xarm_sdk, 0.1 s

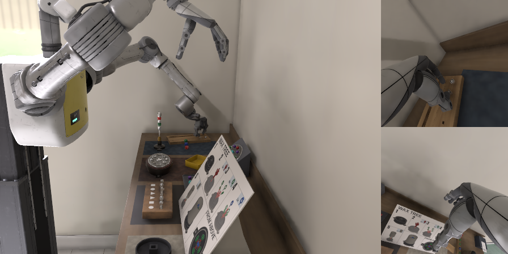R 557 -153 1358, 0 0 -100, 100 0 0, 104, tips 9 -10 133, 25 112 135, 7 113 135, -11 113 131. L 550 660 837, 7 10 -99, -58 -80 -12, 11, tips 16 -31 122, 18 -71 124, 7 -47 80, -11 -43 71. Base. Camera 585 -1156 1468, -5 95 -31, 100 6 2
right.set_servo_cartesian([557.0, -152.6, 1357.9, -179.9, 0.1, 90.0])
right.set_gripper_position(850)
right.move_thumb(8.8, -10.0, 133.1)
right.move_index(24.9, 112.3, 134.9)
right.move_middle(6.5, 112.7, 135.3)
right.move_ring(-11.4, 113.1, 131.3)
left.set_servo_cartesian([550.3, 659.6, 837.3, -173.1, 0.0, -35.9])
left.set_gripper_position(94)
left.move_thumb(16.5, -31.0, 122.2)
left.move_index(18.0, -70.7, 123.9)
left.move_middle(7.2, -46.6, 79.8)
left.move_ring(-11.1, -43.4, 71.3)
base.move(0.0, 0.0, 0.0)

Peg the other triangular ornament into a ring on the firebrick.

right.set_servo_cartesian([557.0, -152.6, 1357.9, -179.9, 0.0, 90.0])
right.move_thumb(8.8, -9.9, 133.1)
left.set_servo_cartesian([549.4, 658.1, 834.8, -173.4, -0.4, -35.4])
left.set_gripper_position(95)
left.move_thumb(16.5, -31.0, 122.1)
left.move_index(17.6, -71.0, 123.7)
left.move_middle(7.1, -46.6, 79.2)
left.move_ring(-11.1, -43.4, 70.7)
base.move(0.2, 0.0, 0.0)
